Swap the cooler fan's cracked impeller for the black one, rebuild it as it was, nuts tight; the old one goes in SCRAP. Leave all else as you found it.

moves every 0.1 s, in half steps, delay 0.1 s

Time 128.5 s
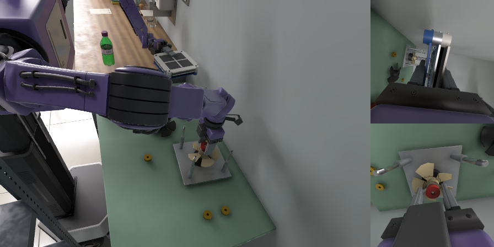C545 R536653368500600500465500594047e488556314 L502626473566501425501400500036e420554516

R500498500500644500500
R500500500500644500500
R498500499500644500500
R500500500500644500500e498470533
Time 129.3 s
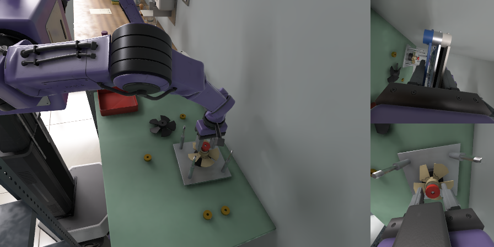C545 R536653368500600501595500530047e487545324 L502626473566501425501400500036e420554516

R498498499500644500500e494472545
R500498500500644500500
R501500498500644500500
R501500498500642500500
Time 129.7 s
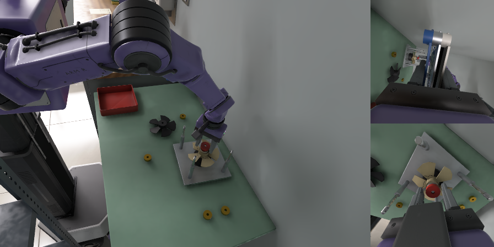C545 R536653368500600500582500443047e486540332 L502626473566501425501400500036e420554516

R501498498500642500500
R500498500500642500500
R500498500500642500500
R500498500501644498500
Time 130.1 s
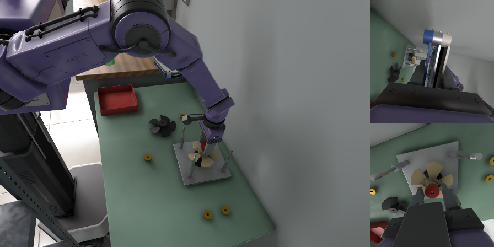C545 R536653368500600500515500401047e484537341 L502626473566501425501400500036e420554516

R498500499500642500500
R498500499500642500500e488496546
R500500500500642500500
R500500500501642498500
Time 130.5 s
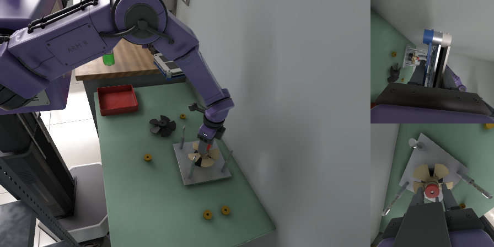C545 R536653368500600500439500421047e482536350 L502626473566501425501400500036e420554516

R498500499501644498500
R498500499500644500500
R498498499500644500500
R500498500500642500500
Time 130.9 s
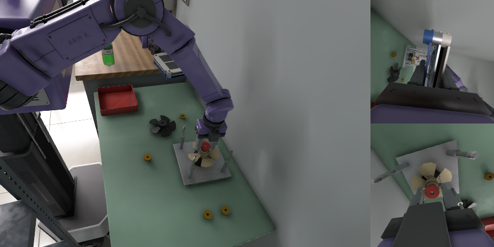C545 R536653368500600500402500480047e480536358 L502626473566501425501400500036e420554516

R500498500500642500500
R501500498500634500500
R501500498500598500500
hold
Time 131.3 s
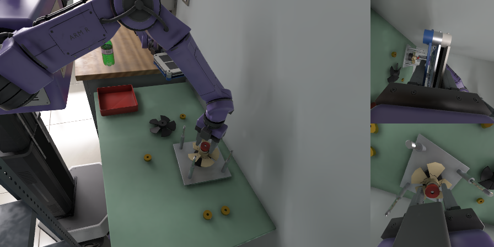C545 R536653368499600500423500564047e478538365 L502626473566501425501400500036e420554516

hold
R498500499500504500460
R498500499500500500460
R497500500500500500462
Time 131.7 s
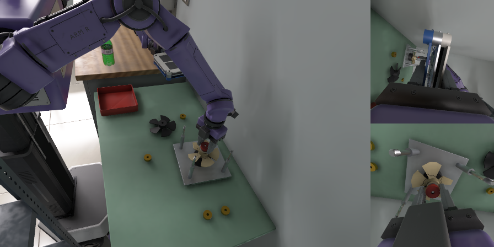C545 R536653368499600500433500575034e477539367 L502626473566501425501400500036e420554516

hold
hold
hold
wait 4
R498500499500456500500
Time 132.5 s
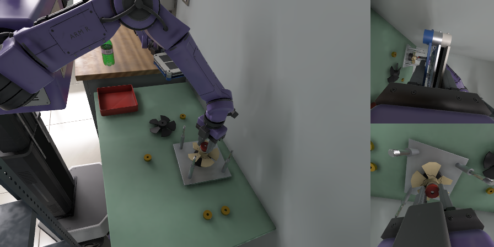C545 R536653368499600500433500575033e477539367 L502626473566501425501400500036e420554516

R498500499498410499500
R498500499498372499500
R498498499500360500500
R498498499500358500500
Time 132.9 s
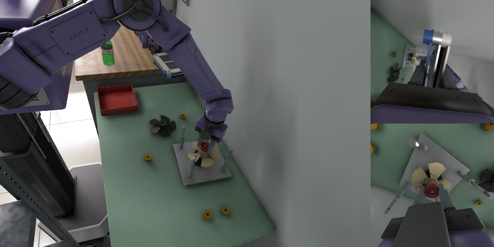C545 R536653368500600499411500545033e478538364 L502626473566501425501400500036e420554516

R498498499500356500500
R498498499500356500500
R498498499500356500500
R497498500499358502500
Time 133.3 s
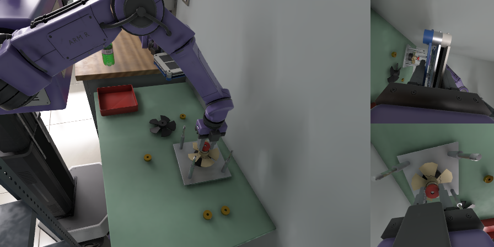C545 R536653368501600499403500476033e480536357 L502626473566501425501400500036e420554516

R497498500499356502500
R497498500499356502500e515504439
R497500500499356502500
R497500500499356502500
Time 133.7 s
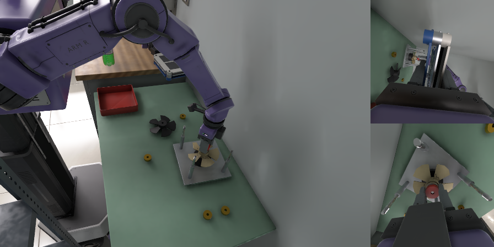C545 R537653368501600500460500408032e482535349 L502626473566501425501400500036e420554516

R496500499499358502500
R496500499499358502500
R497500498499356502500
R497500498499356502500
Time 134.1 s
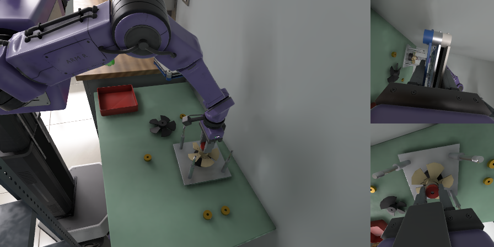C545 R537653368501600501529500404032e485537339 L502626473566501425501400500036e420554516

R497500498497356500500
R497500498497356500500
R497500498497356500500e508532449
R497500498497356500500
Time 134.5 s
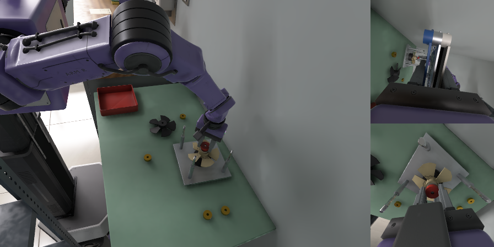C545 R537653368500600501594501465032e486541331 L502626473566501425501400500036e420554516

R497500498498358499500
R497500498498358499500
R498500496498356499500
R500500497498356499500e503534462
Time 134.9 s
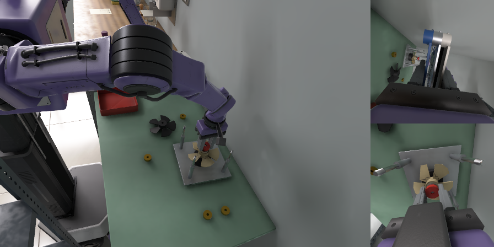C545 R536653368499600501590501543032e487546323 L502626473566501425501400500036e420554516

R500500497500356500500
R500500497500358500500
R498500499500358500500
R498500499500356500500
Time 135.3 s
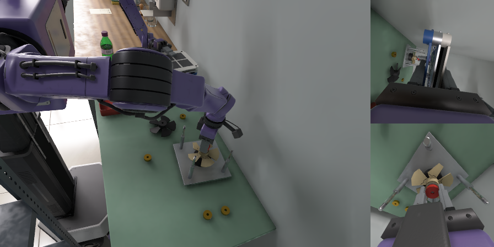C545 R536653368499600500530501595032e488551317 L502625473566501425501400500036e420554516

R498500499500356500500e499534472
R498500499500356500500
R498500499500364500500
R498500499500402500500
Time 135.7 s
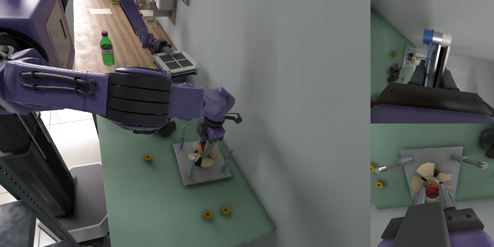C545 R536652368500600499452501588032e488556313 L502626473566501425501400500036e420554516

R498500499500446500515
hold
hold
hold
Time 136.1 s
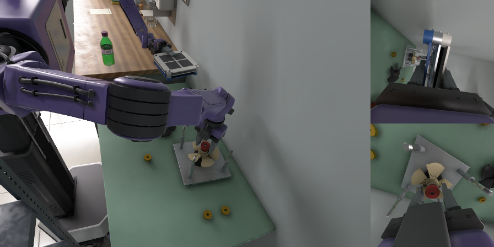C545 R536653368500600499420501560048e488559312 L502626473566501425501400500036e420554516

R500498500500508500500
R500498500500546500500
R500498500500588500500e500484510
R500500500500622500500
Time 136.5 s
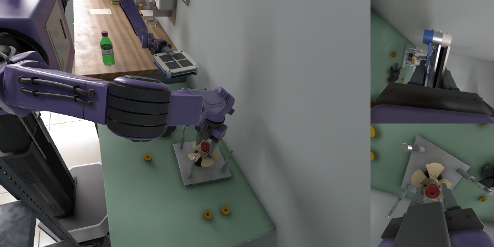C545 R536652368500600499421500561047e488558312 L502626473566501425501400500036e420554516

R499500502500638500500
R500498500500642500500e500472520
R500498500500644500500
R498498499501644498500
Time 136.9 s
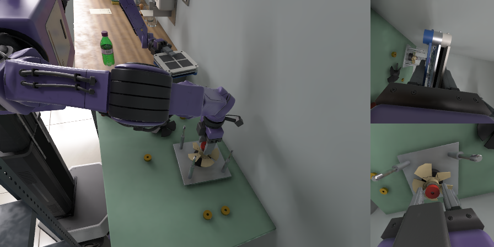C545 R536653368499600499475500597047e488554315 L502626473566501425501400500036e420554516

R500500500501644498500
R498500499500642500500e499470529
R500500500500642500500
R500498500500642500500
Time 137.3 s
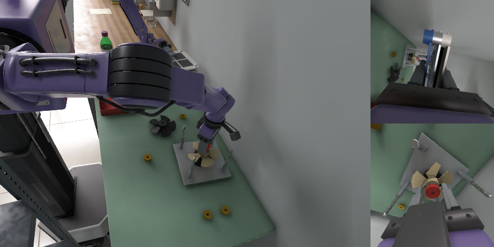C545 R536653368500600500553500585047e488549319 L502625473566501425501400500036e420554516

R500498500500644500500
R500498500500644500500
R500498500500644500500e494472542
R501500498500642500500
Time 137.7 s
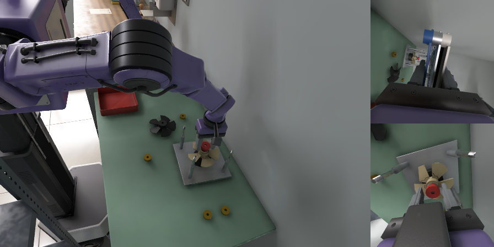C545 R536653368500600500598500520047e487544326 L502626473566501425501400500036e420554516

R501498498500642500500
R500500497500642500500
R500498500500644500500
R498498499500644500500
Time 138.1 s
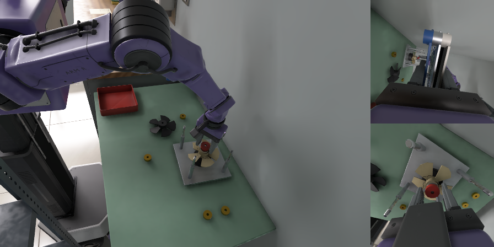C545 R536653368500600500576500435047e486539334 L502626473566501425501400500036e420554516

R500498500500642500500
R500498500500642500500
R500500500501642498500e489490549
R500500500501644498500
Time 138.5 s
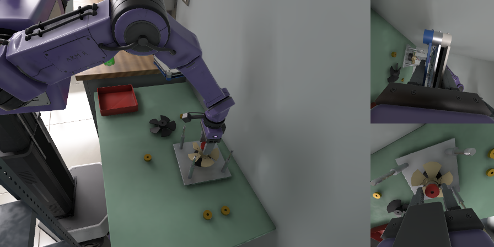C545 R536652368500600500505500400047e484536343 L502626473566501425501400500036e420554516

R498500499500642500500
R500498497500642500500
R501498498500642500500
R500498500500644500500
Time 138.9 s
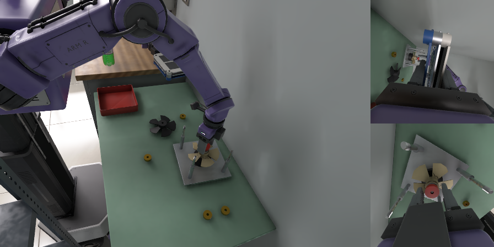C545 R536653368500600500431500428047e482536351 L502626473566501425501400500036e420554516

R500500500500644500500
R498500499500642500500
R498500499500642500500
R498500499500642500500
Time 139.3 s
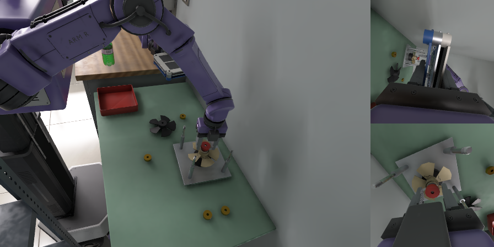C545 R536652368500600500400500501047e479536360 L502626473566501425501400500036e420554516

R500500500500636497500
R500498500498598499500
R500498500500554500500
R498498499500520500500
